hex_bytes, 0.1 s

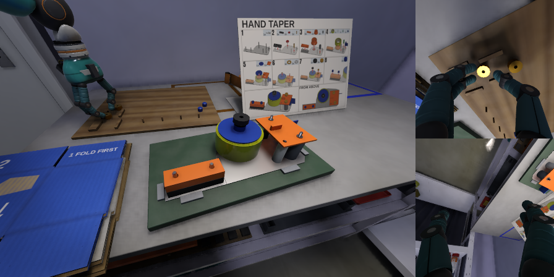R 331 -20 6, 26 94 22, -66 0 75, 126, tips 0 -75 146, 12 74 147, -12 74 147. L -331 215 401, 2 100 -1, 30 0 95, 30, tips 0 24 145, 12 -23 147, -12 -23 146. Base. Head 28 40. Camera 255, 0 64 77, 100 0 0

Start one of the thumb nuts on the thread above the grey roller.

80080080080080080000080080080080080080080080080080180181F800800800C49800800800800800800800800800800800800800800
